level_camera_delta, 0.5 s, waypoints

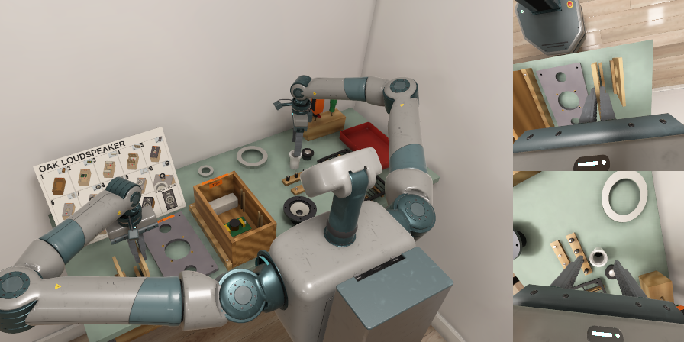R 176 1081 1322, 0 100 0, -1 0 100, 75. L -314 1050 772, 0 100 0, -87 0 -49, 8. Base. Camera 1990, 1 68 74, 100 -2 0

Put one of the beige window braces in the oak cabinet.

R500501501 L585403599499566500497
